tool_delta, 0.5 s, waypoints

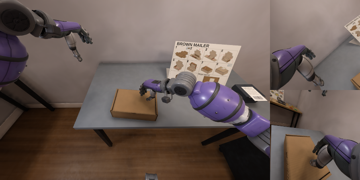R 56 417 321, -20 98 5, -65 -17 74, 25, tips 15 27 124, 21 67 125, 4 67 125, -13 68 122. L -213 194 398, 7 95 30, -21 31 -93, 84, tips 15 3 125, 21 -96 126, 4 -96 125, -13 -97 122. Base. Head 0 49. Camera 1371, 0 75 66, 100 0 0

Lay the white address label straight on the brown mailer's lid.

R499499500500500500501t500500500i500501500m500500500r500500500 L502500500500500500501t500500500m500500500r500500500 B499465501
